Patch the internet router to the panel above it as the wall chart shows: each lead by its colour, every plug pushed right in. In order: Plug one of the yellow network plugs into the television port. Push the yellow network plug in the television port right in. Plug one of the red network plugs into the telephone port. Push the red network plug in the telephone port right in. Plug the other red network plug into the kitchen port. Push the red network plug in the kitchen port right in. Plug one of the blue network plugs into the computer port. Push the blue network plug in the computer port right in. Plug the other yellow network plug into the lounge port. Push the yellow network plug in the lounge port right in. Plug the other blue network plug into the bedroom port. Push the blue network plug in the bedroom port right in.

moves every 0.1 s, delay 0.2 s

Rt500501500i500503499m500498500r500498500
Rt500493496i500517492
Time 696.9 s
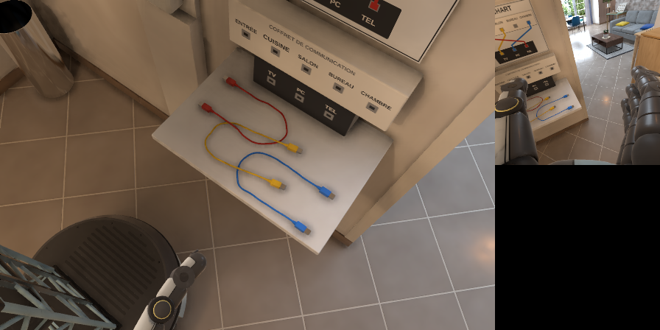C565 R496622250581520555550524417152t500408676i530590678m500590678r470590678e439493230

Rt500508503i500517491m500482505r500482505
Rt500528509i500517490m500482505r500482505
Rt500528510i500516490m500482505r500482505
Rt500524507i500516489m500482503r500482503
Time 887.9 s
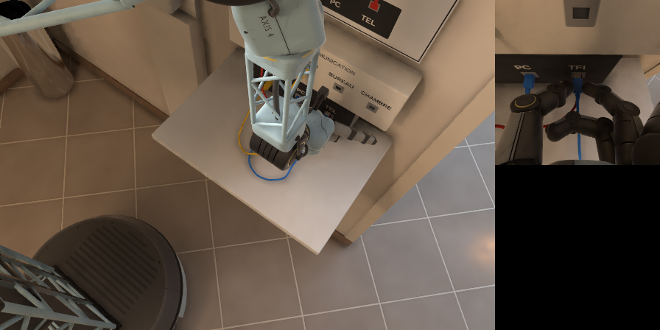C565 R551703374549564559577501436010t500482676i530626655m500516676r470474620e499545325

hold
hold
Rt500506499
Rt500506500
hold
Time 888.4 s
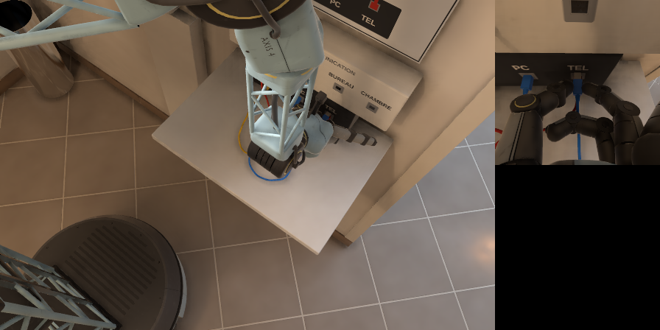C565 R551704375550561561577502436010t500483678i530626655m500517676r470474620e499548323

Rt500506500
Rt500507499
Rt500510498
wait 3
R502490496
R503478490499500501500e496475497
R507467482497500502500
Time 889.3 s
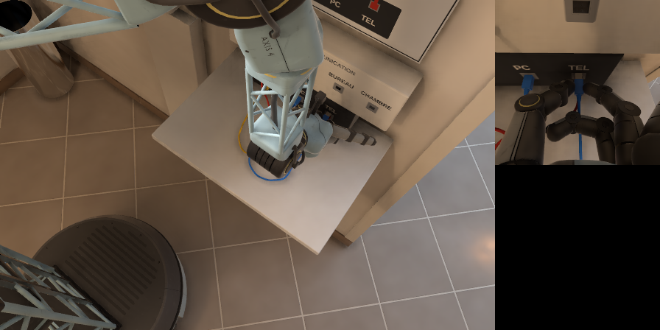C565 R551703374550561561577502436010t500485678i530626655m500518677r470474620e499547323

R513462477496500502500
R521462475496500503500
R526465476496499503500
R526472481496499502500
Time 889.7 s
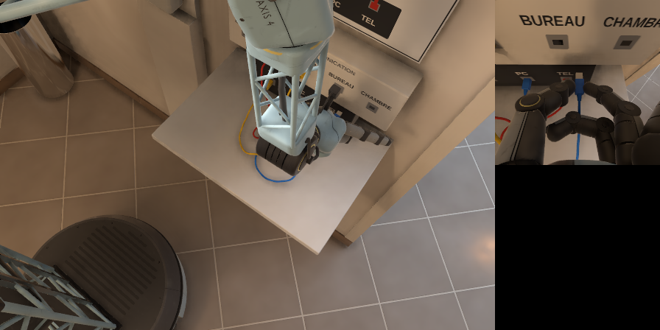C565 R556688365548565558576501436010t500485678i530626655m500519677r470474620e496531318

R522479488
R515487496499500501500
R510493501
R505498502
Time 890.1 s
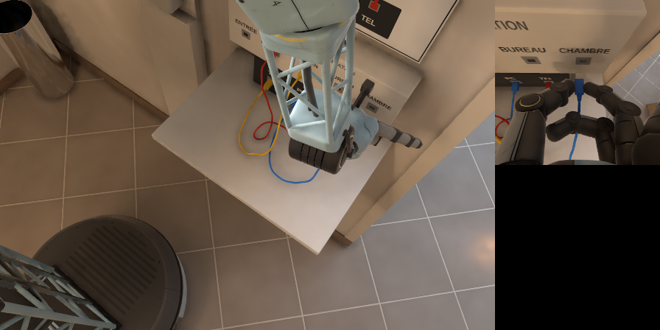C565 R566678359546569556577500436010t500485678i530626655m500519677r470474620e494523312

hold
hold
hold
hold
hold
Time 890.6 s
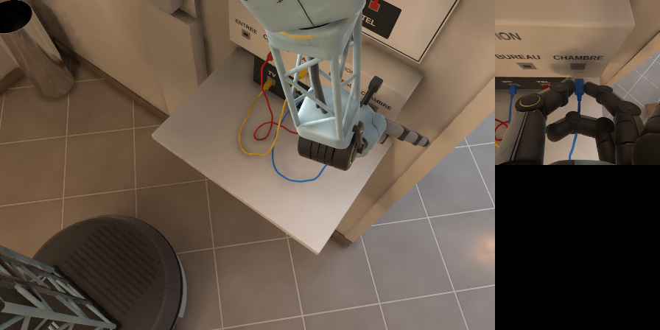C565 R567678360546569556577501436010t500485678i530626655m500519677r470474620e494523312

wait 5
R499498502503500498500
R498497503505500496500
R499498502
R501499502
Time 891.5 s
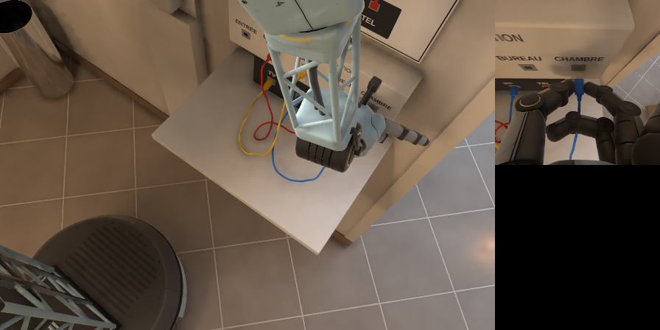C565 R567677360548565558577501436010t500485678i530626655m500519677r470474620e494524312

hold
R500500501
hold
hold
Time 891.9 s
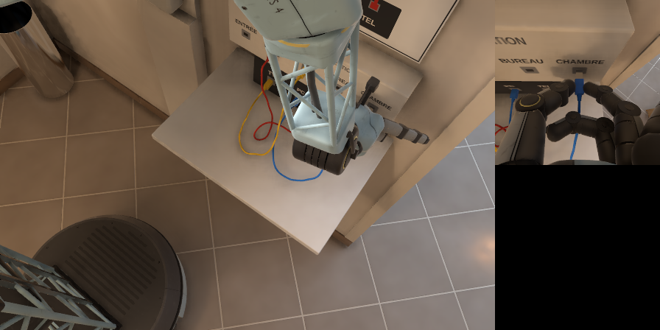C565 R567677361549565559577501436010t500485678i530626655m500519677r470474620e494524312

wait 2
R501499501500499500500
R502499502
R502500502
R502501502
R502502503
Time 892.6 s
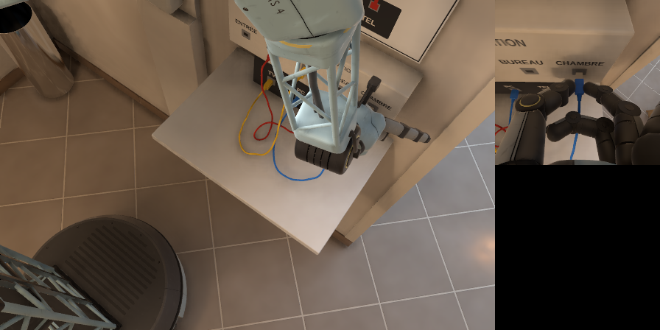C565 R568677362548565559577501437010t500485678i530626655m500519677r470474620e494524311

R502501503
R502500503
R502499504
R502499505
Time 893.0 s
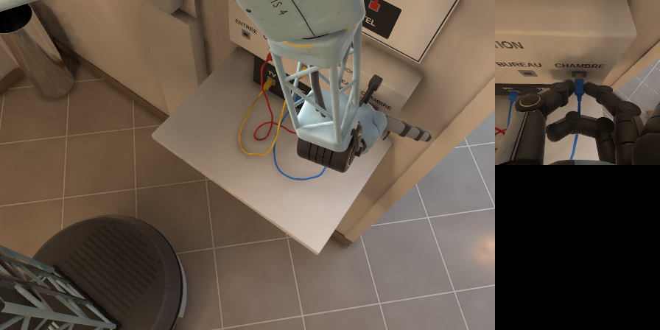C565 R569678363548565559577501437010t500485678i530626655m500519677r470474620e494525312

R502499504
hold
hold
Rt500494499m500503499
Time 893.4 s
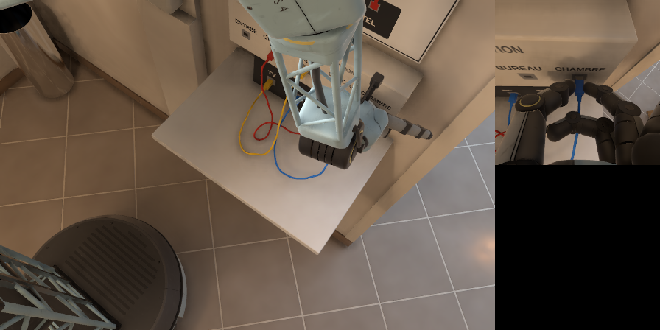C565 R569677364548565559577501437010t500485678i530626655m500519677r470474620e494525312

Rt500496498
Rt500496498m500503499
Rt500494500m500504500
Rt500495500m500506501
Rt500497500m500505502
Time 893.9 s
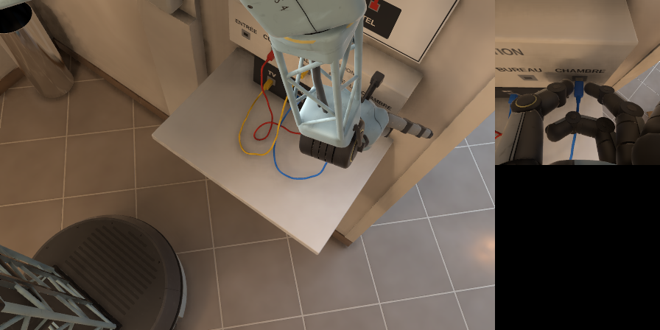C565 R569677364548565559578501437016t500482676i530626655m500522676r470474620e494525313

Rt500500499m500502501
Rm500501501
hold
Rm500500501
R500500500
hold
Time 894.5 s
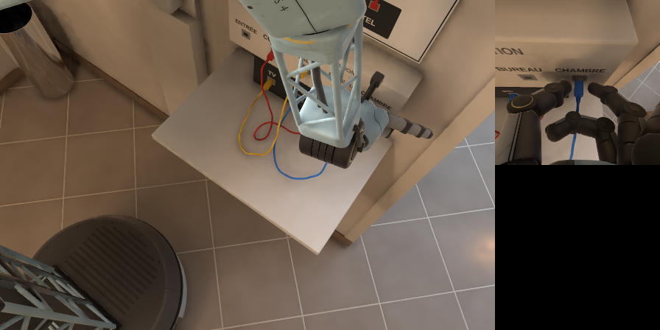C565 R569677364548565559577501437024t500479676i530626655m500527678r470474620e494525313

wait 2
R499500499
R497500494501500500500
R495500490502499500500
R494502489503498500500
R495503491503498500500
R497503495
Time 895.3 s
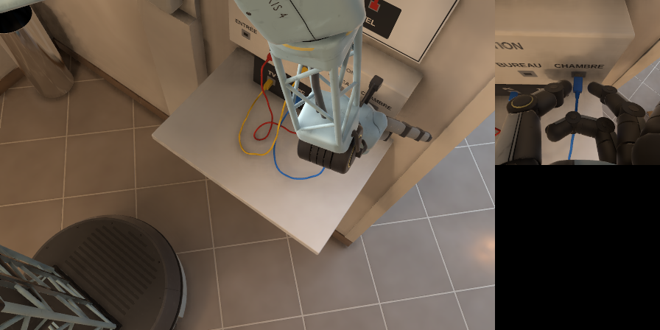C565 R568677361548563561578502437024t500479676i530626655m500527678r470474620e495526309

hold
hold
hold
Rt500513498m500488498
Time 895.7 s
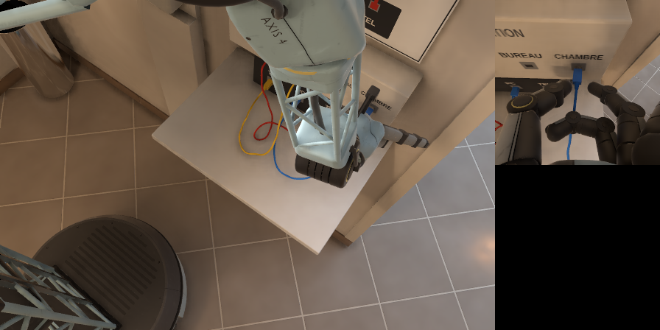C565 R567678359547562563579503439024t500479676i530626655m500527678r470474620e495527307

Rm500484495
Rt500511498m500484494
Rm500485494
Rt500506498m500485493
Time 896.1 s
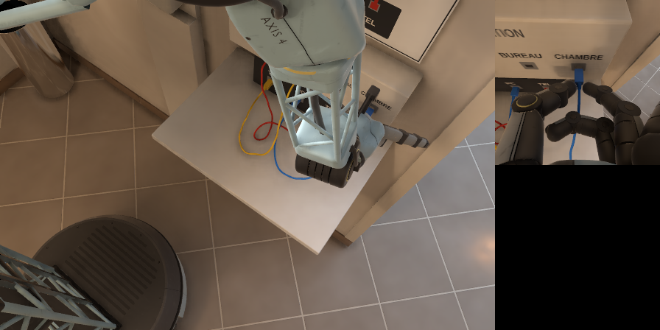C565 R567678359547562563579503439003t500488675i530626655m500515675r470474620e495527307

Rt500509498m500485493
Rt500512496m500485493
Rt500514493m500485493
Rt500510495
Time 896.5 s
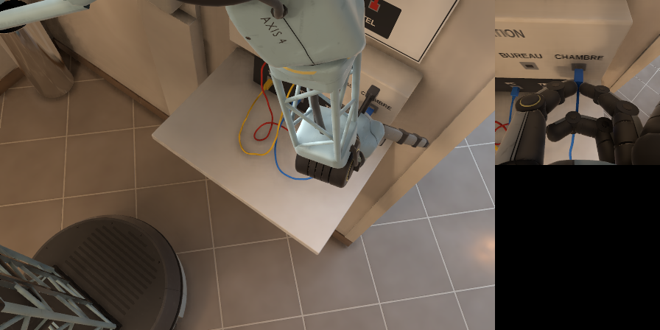C565 R567678359547562563579503439001t500488676i530626655m500513674r470474620e495527307

Rt500509496
hold
hold
R503500503e500501505
R505500507e500502507
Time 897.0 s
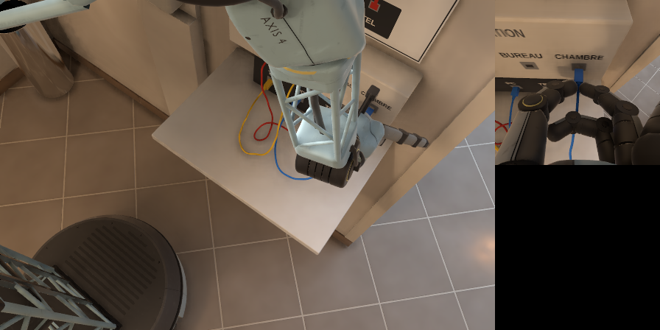C565 R567678359547562563579503439001t500488676i530626655m500513674r470474620e495527307

R506499509e500501506
R507499509
hold
R504499505501501500500
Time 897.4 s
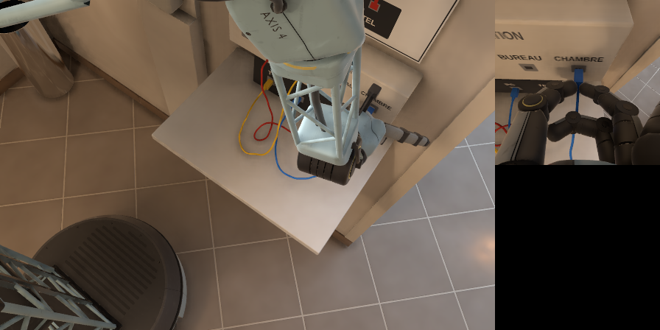C565 R568678361546563563579503439001t500488676i530626655m500512674r470474620e495527309

R501499501
R499499498
R500499499
hold
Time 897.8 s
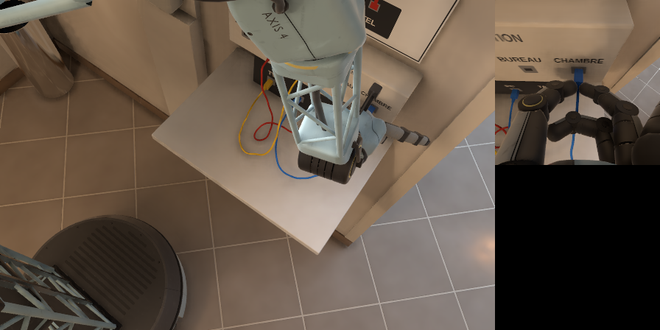C565 R568678361547562563579503438001t500488676i530626655m500512674r470474620e495527309

R501499501
hold
hold
Rt500488500m500507498
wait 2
